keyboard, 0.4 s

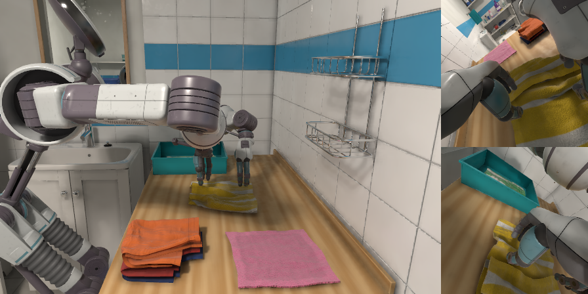R -71 473 1232, 0 100 0, 19 0 98, 43, tips 22 27 153, 30 90 154, 6 90 154. L 92 467 1216, 0 100 1, -2 -1 100, 51, tips 21 -23 153, 29 -93 154, 6 -94 154. Base. Camera 543, 0 26 96, 100 -1 0

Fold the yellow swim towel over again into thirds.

R> d1 f18 q1 z2 L> a3 f16 w2 e3
